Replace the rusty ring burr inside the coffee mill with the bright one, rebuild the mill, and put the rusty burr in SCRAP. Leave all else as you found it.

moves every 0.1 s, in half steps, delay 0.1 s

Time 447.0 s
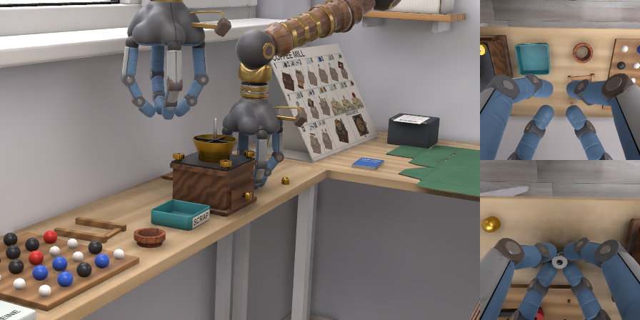C513 R505611671501600500405501468017t500481680i518500680m500518680r481500680e581506733 L464559590500600500532500405031t500525678i525500678m500475679r475500679e489441500

Rt500502499i497500499m500497498r503500499
R502500501t500504497i493500496m500492495r507500496
Rt500505496i493500495r507500495
Rt500505497m500493496
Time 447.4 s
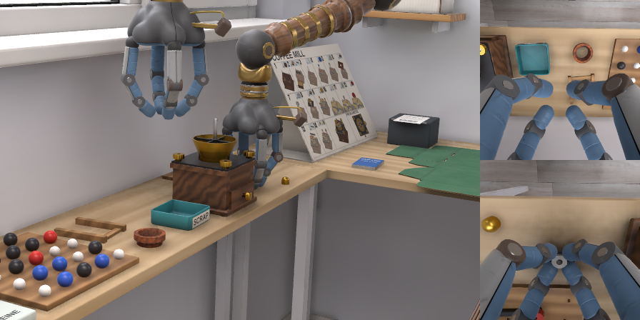C513 R505611671501600500405501468015t500482679i517501679m500517679r482500679e580506733 L464559590500600500532500405031t500525678i525500678m500475679r475500679e489441500

hold
Rt500504498i494499497
hold
hold
R502474501
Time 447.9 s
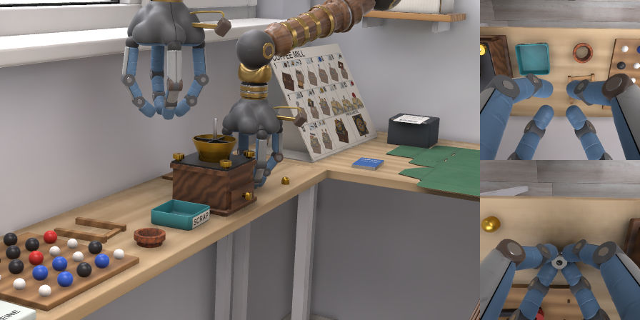C513 R505611671501600500405501468015t500482679i517501679m500517679r482500679e581506733 L464559590500600500532500405031t500525678i525500678m500475679r475500679e489441500

R501448498
R494434489e483480514
R487430476e470480504
R479426464i494498497m501494497r506501497e459482492
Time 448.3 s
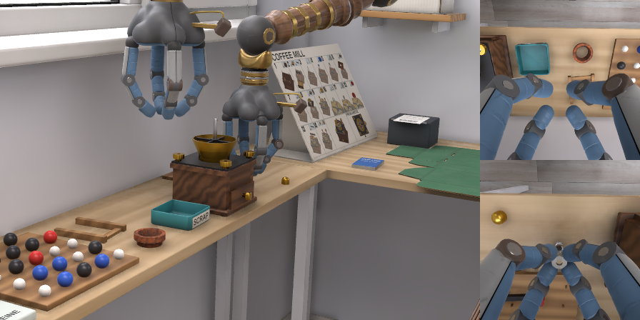C513 R503597668500600500405501468015t500482679i517501679m500517679r482500679e578503736 L464559590500600500532500405031t500525678i525500678m500475679r475500679e489441500

R474424452e450482484
R471422449e446482479
R469422448e444480474
R470426446e441478470
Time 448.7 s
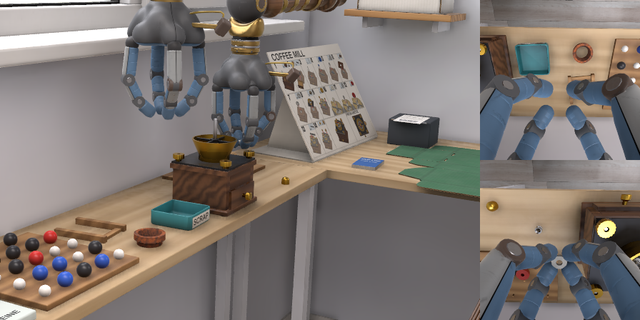C513 R496580657501600500405501468015t500482679i517500679m500517679r482500679e567499732 L464559590500600500532500405031t500525678i525500678m500475679r475500679e489441500

R468428445e440476468
R466430445e440476463
R467434443e441474462
R473454450
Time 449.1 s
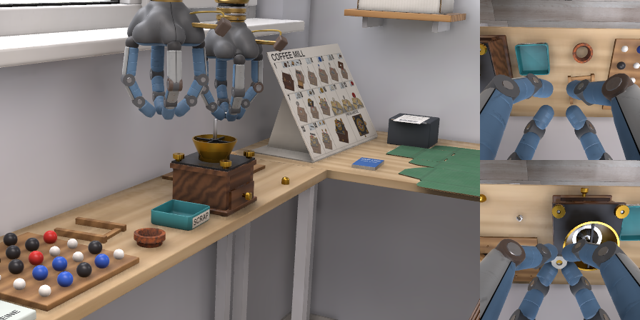C513 R489566645501600500405501468015t500482679i517500679m500517679r482500679e554493724 L464559590500600500532500405031t500525678i525500678m500475679r475500679e489441500

R478474461498500499500
R490490478
R498496495
hold
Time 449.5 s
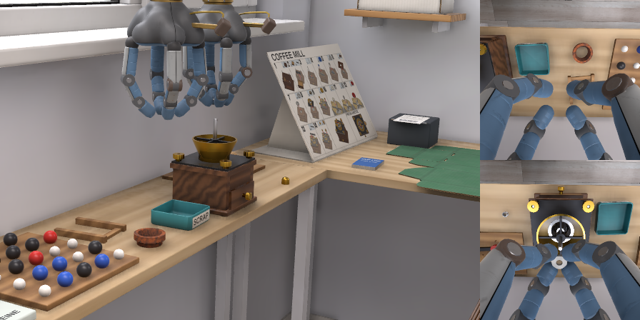C513 R485561638502600500405502468015t500482679i517500679m500517679r482500679e549492720 L464559590500600500532500405031t500525678i525500678m500475679r475500679e489441500

hold
hold
hold
R501518503
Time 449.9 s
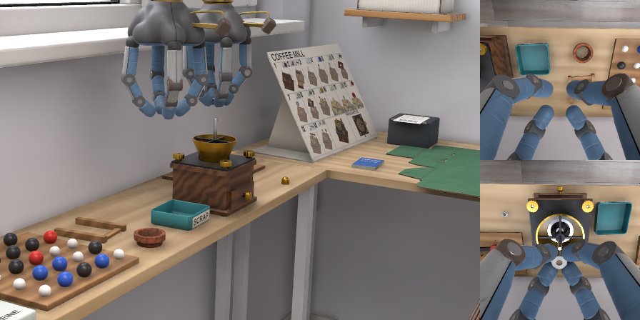C513 R485561638502600500405502468015t500482679i517500679m500517679r482500679e549492720 L464559590500600500532500405031t500525678i525500678m500475679r475500679e489441500

R501534503
R504532502
R504522502
R501516503
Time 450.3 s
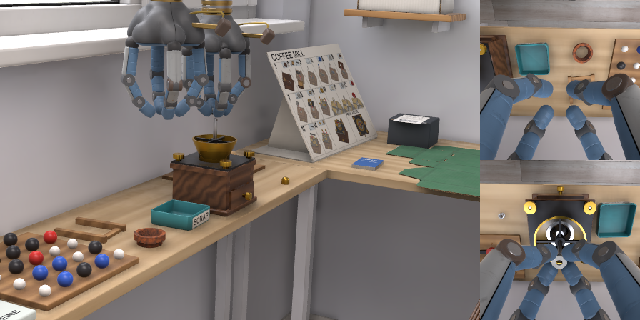C513 R485568638502600500405502468015t500482679i517500679m500517679r482500679e551494718 L464559590500600500532500405031t500525678i525500678m500475679r475500679e489441500

R502516501
R502518501e497500497
R504520502
R504524502
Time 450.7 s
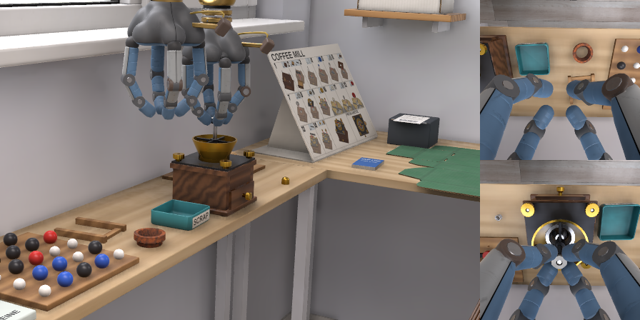C513 R485572638502600500405502468015t500482679i517500679m500517679r482500679e551495718 L464559590500600500532500405031t500525678i525500678m500475679r475500679e489441500

R504530502
R502532501
R502530501
R502518501
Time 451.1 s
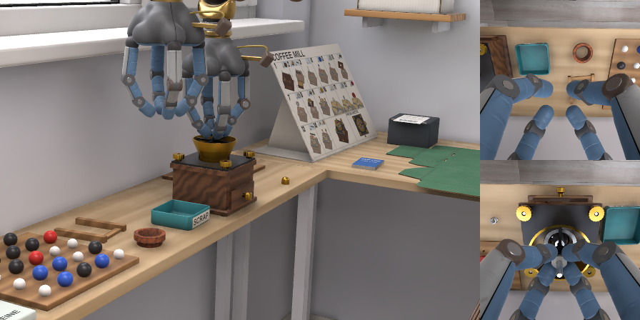C513 R485580638502600500405502468015t500482679i517500679m500517679r482500679e552497716 L464559590500600500532500405031t500525678i525500678m500475679r475500679e489441500

R504504502
hold
hold
Rt500503499i496498498m501496498r505500498
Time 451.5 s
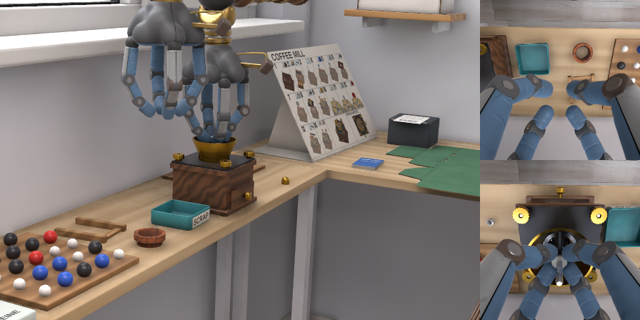C513 R485580638502600500405501468015t500482679i517500679m500517679r482500679e553498716 L464559590500600500532500405031t500525678i525500678m500475679r475500679e489441500

Rt500501499i499499499m500499499r502500499
Rt500499500i501500500m500501500r499500500
Rt500499500i501500500m500501500r499500500
Rt500498500i502500500m500502500r498500500
Rt500497500i502500500m500502500r497500500
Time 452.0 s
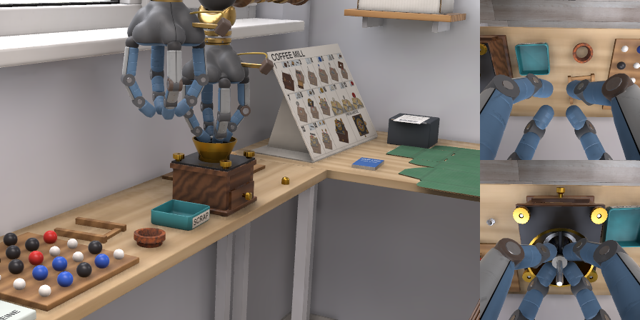C513 R485580638502600500405501468019t500480679i519500679m500519679r480500679e553498716 L464559590500600500532500405031t500525678i525500678m500475679r475500679e489441500

Rt500495500i505500500m500506500r495500500
R502498501t500497500
Rm500504500
Rr499500500
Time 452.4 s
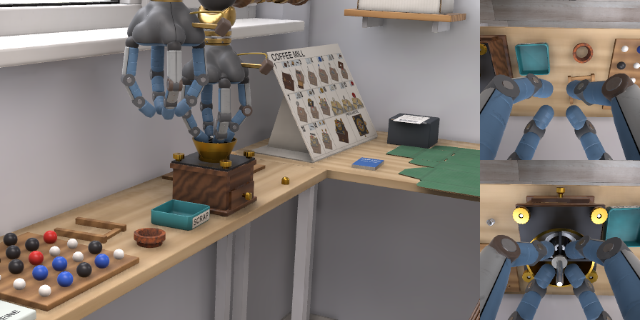C513 R485580638502600500405502468028t500476679i524500679m500524679r476500679e553498716 L464559590500600500532500405031t500525678i525500678m500475679r475500679e489441500

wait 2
R504472502
R504446502e486478511
R502438501
R505442504t500501499i498500499m500498499r501500499
